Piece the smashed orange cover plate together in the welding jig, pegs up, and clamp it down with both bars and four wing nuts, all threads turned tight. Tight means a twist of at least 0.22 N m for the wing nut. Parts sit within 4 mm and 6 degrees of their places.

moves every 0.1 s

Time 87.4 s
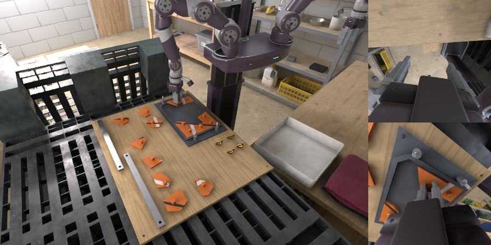C541 R487685507500600500533500595015e479559506 L724623553500600500410500456094e671521554

R501501502
R501503502499500501500
R501505501
R501506501
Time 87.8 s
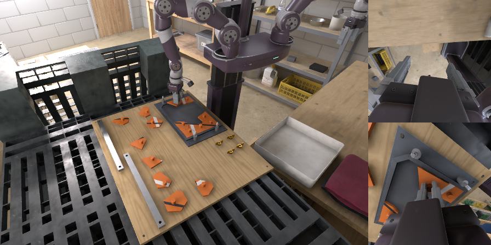C541 R487687507499600499533501594015e479561507 L724623553500600500410500456094e671521554

R501505502
R501503504
hold
R501501502
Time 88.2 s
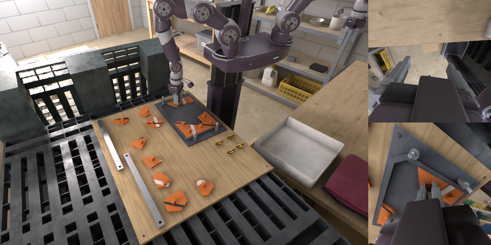C541 R487688507499600499533501595015e478562508 L724623553500600500410500456094e671521554

hold
hold
hold
hold
R500499502500500500510
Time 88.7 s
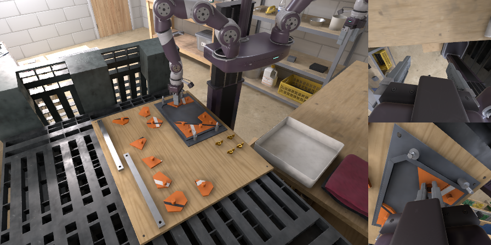C541 R487689508499600499533501595015e478563507 L724623553500600500410500456094e671521554

R500499502500500500508
hold
R501500501
R501500501
hold
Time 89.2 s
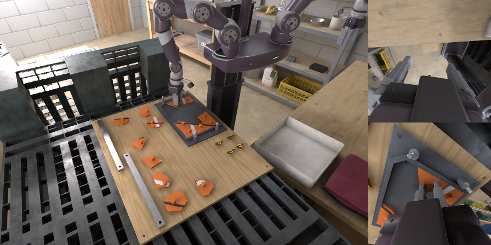C541 R487689508499600499533501595023e478563507 L724623553500600500410500456094e671521554

hold
R501491501
R500482501
R495474499500501500500
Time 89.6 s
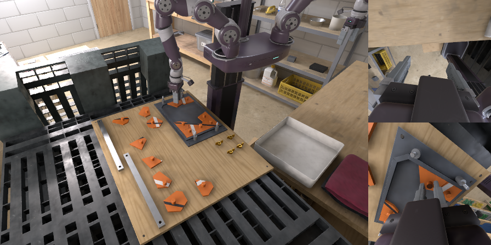C541 R487684508499600499533501594023e479559507 L724623553500600500410500456094e671521554

R490471497500503500540
R480478492500505500540
R471488488500508499540
R458496483500511500511
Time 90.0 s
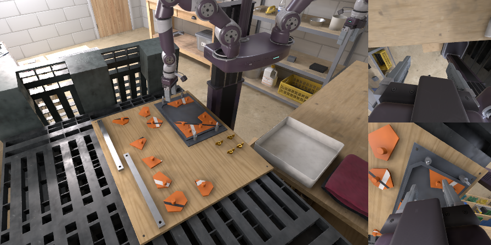C541 R479676504499600500539501592064e484550505 L724623553500600500410500456094e671521554

R450499479500513500500
R447499476499514500500
R448499477499513500500
R455499480499511501500
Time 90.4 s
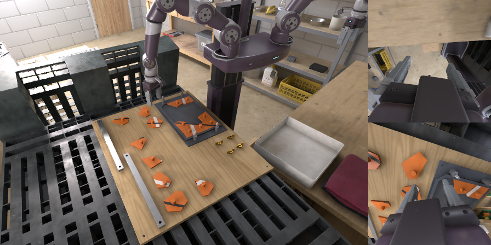C541 R455676494500600500558500581066e481554499 L724623553500600500410500456094e671521554

R465499485500509501500
R476499490500506501500
R486499495499504501500
R494499498
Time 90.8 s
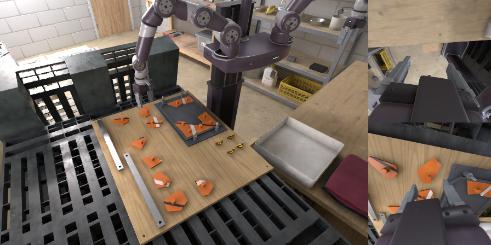C541 R445676490499600500565500576066e479558497 L724623553500600500410500456094e671521554

hold
R500500502500500500500
hold
hold
R500499501
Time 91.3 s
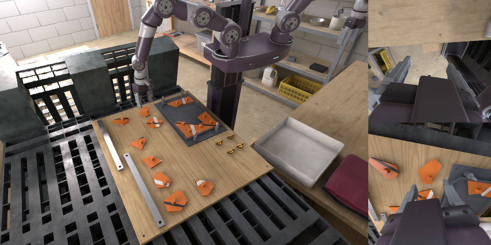C541 R445676490499600500565500576066e479558497 L724623553500600500410500456094e671521554

hold
hold
R501511501500500500464
R502523502
R502527502
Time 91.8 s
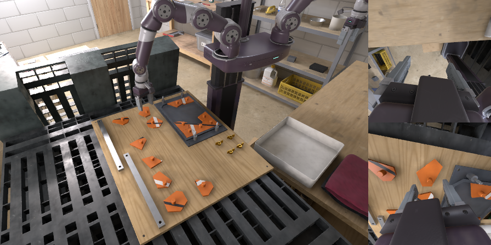C541 R445682490500600500565500576066e477562496 L724623553500600500410500456094e671521554

R501523502500499501500
R501518501
R501515501
R501509501
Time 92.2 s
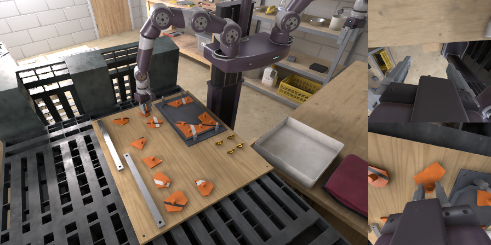C541 R445690490499600500564500577030e475569496 L724623553500600500410500456094e671521554

hold
hold
R500499502499500500471
hold
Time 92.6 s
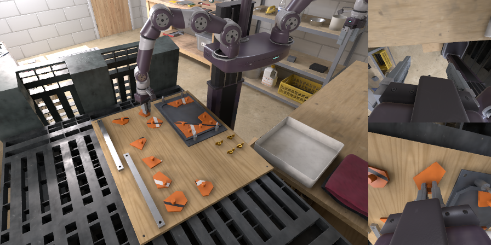C541 R445690490499600500564501576015e475570496 L724623553500600500410500456094e671521554

hold
R501499501
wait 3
R505489500500502500500
R511477498500504500500
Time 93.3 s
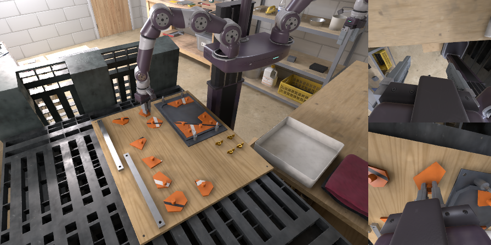C541 R446689490499600500565501576015e475568496 L723623553500600500410500456094e671521554

R521465494500506500500
R531459491500509500500
R543463487500513499500
R552474483500517499500
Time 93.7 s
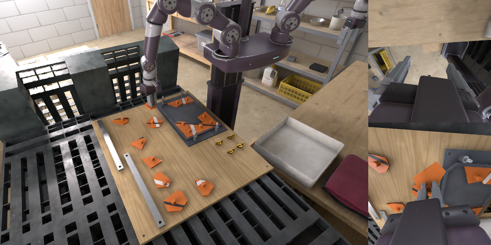C541 R458673485498600500575502567015e484552493 L724623553500600500410500456094e671521554

R557494482500518498500
R556511483499517499500
R548524486499515499500
R538529489500512499500
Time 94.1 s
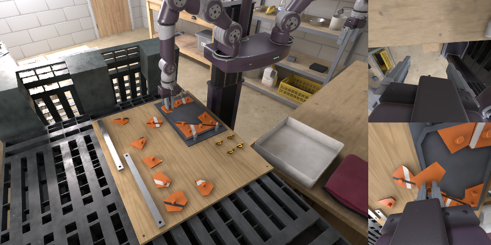C541 R480676477499600499589501546015e491550482 L724623553500600500410500456094e671521554

R526527493500508499500e498525477
R516519496499505500500e497520484
R508510499
hold
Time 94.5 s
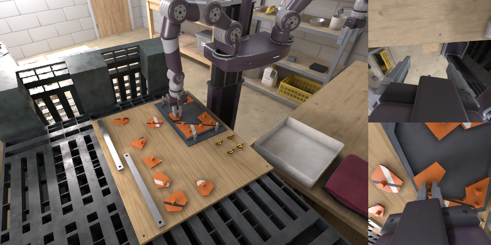C541 R488685474499600499592501539015e490558475 L724623553500600500410500456094e672520554

hold
hold
hold
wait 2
R502501501
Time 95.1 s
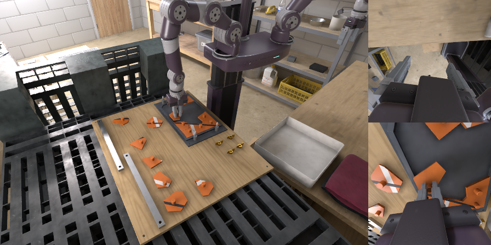C541 R488685474499600499592501539015e490558475 L724623553500600500410500456094e672520554

R502503501500501500500
R501505501
R501506501
R501505500
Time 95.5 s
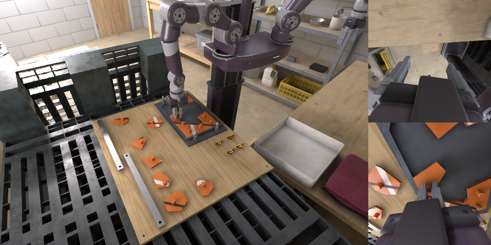C541 R488688474499600500592501538015e489561474 L724623553500600500410500456094e672520554

R500502499
R500501499
hold
hold
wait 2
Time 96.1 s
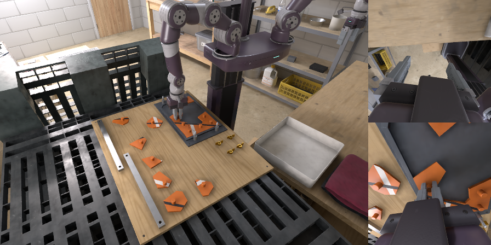C541 R488688473499600499592501538015e489562474 L724623553500600500410500456094e672520554

R500500501500500500510
R500500501500500500508
hold
hold
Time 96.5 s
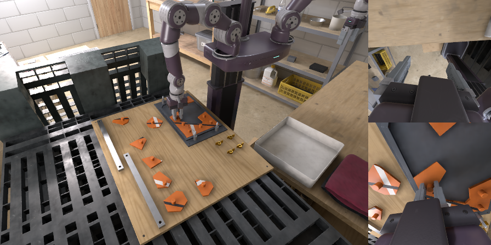C541 R488688473499600500592501538023e489562474 L724623553500600500410500456094e672520554

hold
hold
R501490502
R500481501
R498474497
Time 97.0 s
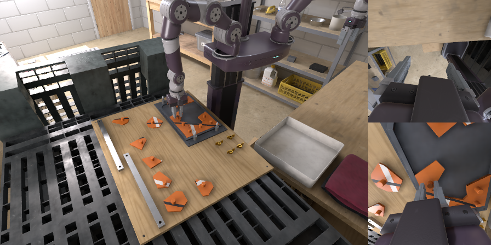C541 R488683473499600499592501538023e490558474 L724623553500600500410500456094e672520554

R497472491
R493478481
R489488472
R484496460500501499500
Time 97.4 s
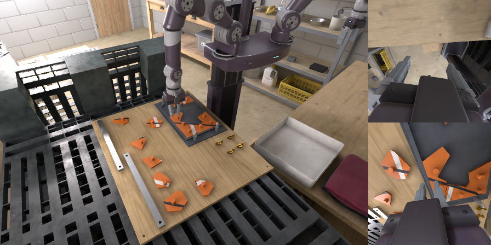C541 R484676464499600500593501538023e495550473 L724623553500600500410500456094e672520554

R481499451500501500540
R478499443500501500540
R477499438499501500540
R476499436499502500511
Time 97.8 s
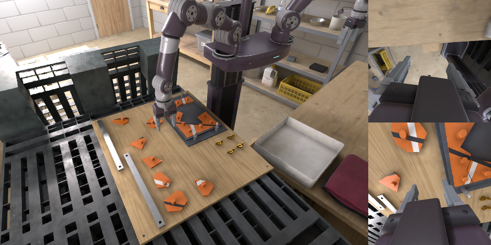C541 R474676439500600501593500536066e498556463 L724623553500600500410500456094e672520554

R476499437
R478499441499501500500
R480499446
R483499455498501501500
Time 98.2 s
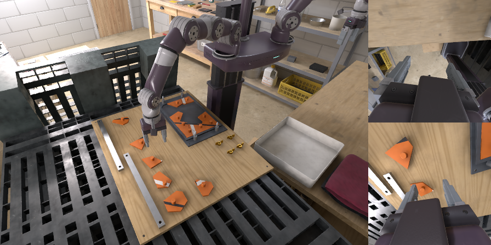C541 R464676415500600501594500534066e499570454 L724623553500600500410500456094e672520554

R486499465
R491500477
R495500487
R498500495
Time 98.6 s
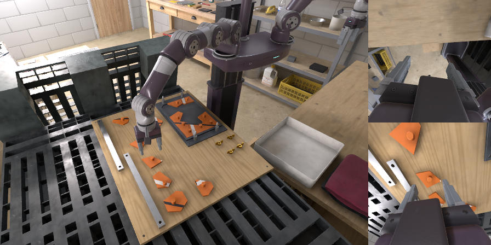C541 R460676406499600500594501534066e499581451 L724623553500600500410500456094e672520554

R499499499
hold
hold
R501499502
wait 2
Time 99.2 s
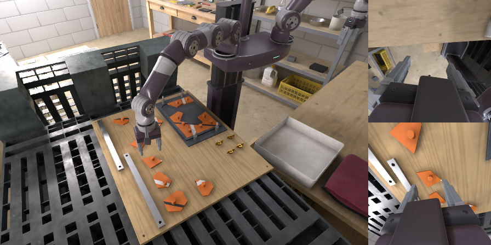C541 R460676406499600500594501534066e499582451 L724623553500600500410500456094e672520554

R501511502500501500464
R502523503
R502526503
R501522502500500500500
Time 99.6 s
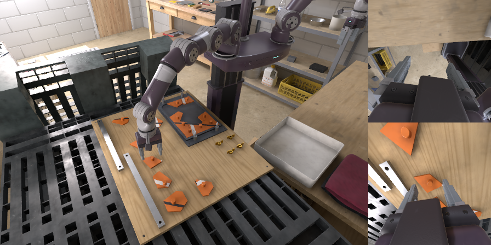C541 R460683406499600500594501533066e499588450 L724623553500600500410500456094e672520554

R501518502
R501515502
R501508502
hold
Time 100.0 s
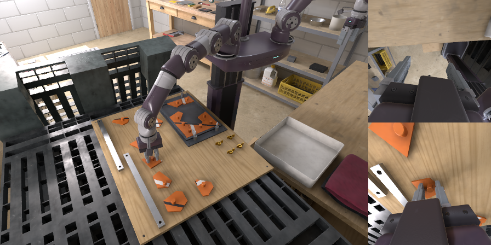C541 R460690406499600500594500533030e499595450 L724623553500600500410500456094e672520554

hold
R501499502500500500470
hold
hold
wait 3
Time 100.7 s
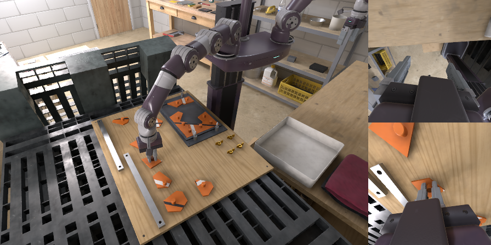C541 R460690406499600500594500533015e499595450 L724623553500600500410500456094e672520554

R501491503500499500500
R502483505500497500500
R505477511500492500500
R509477520500485500500
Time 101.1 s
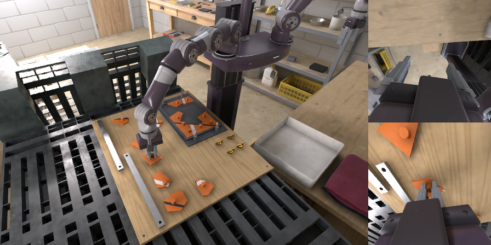C541 R461685408499600500592501538015e499587451 L724623553500600500410500456094e672520554

R513483530500476500500
R518492540501468500500
R523497550501459500500
R526498557501452499500
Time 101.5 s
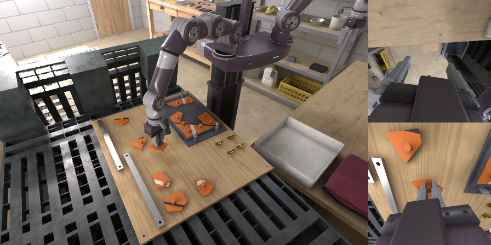C541 R469681423498600499566502575015e499569455 L724623553500600500410500456094e672520554

R528499562501449499500
R529499563501448500500
R529499563501447500500
R529500563501446500500
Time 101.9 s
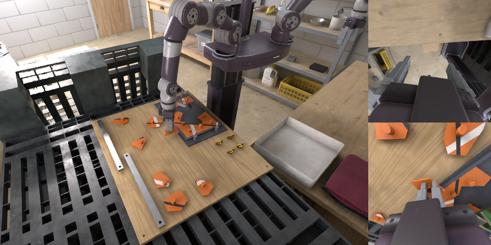C541 R481680448499600499497501600015e499557464 L724623553500600500410500456094e672520554

R529500563501446500500
R530500564501447500500e490494522 Le499501499
R530500563501447499500
R528500562502447500500
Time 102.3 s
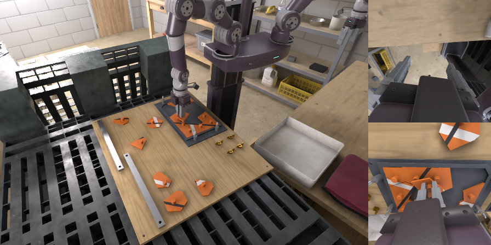C541 R492681470499600498434501576015e494554474 L724623553500600500410500456094e671521554

R527501559502450501500
R526502555501455501500
R522506545501462500500
R517509536501470500500
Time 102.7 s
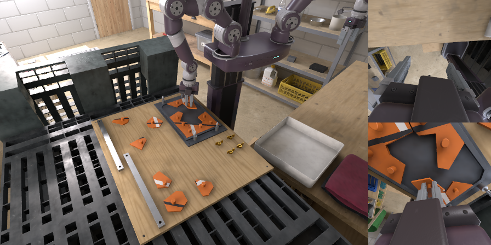C541 R505682494499600498401500510015e487558489 L724623553500600500410500456094e671521554

R511510525501480500500
R507508515501488501500
R504504508501494501500
hold
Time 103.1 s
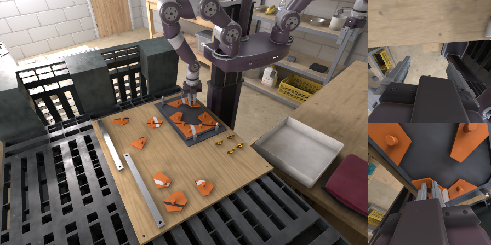C541 R508685501499600499401499489015e484564495 L724623553500600500410500456094e671521554

hold
hold
hold
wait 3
R500502501500500499500
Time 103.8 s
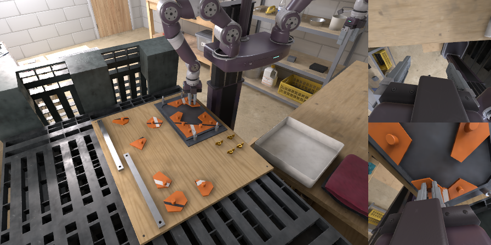C541 R508685501499600499401499489015e484564495 L724623553500600500410500456094e671521554

R500504502
R500506502
R501506502
R501504502
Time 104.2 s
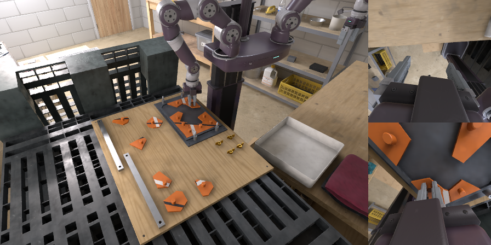C541 R508688501500600499401500489015e483567495 L724623553500600500410500456094e671521554

R500502503
R500501504
R501501503
hold
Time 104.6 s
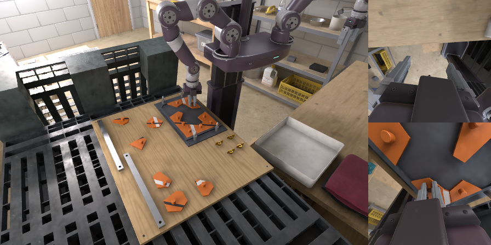C541 R508689502500600499401500489015e482568497 L724623553500600500410500456094e671521554

hold
hold
R500499502500500500510
R500499502500500500508
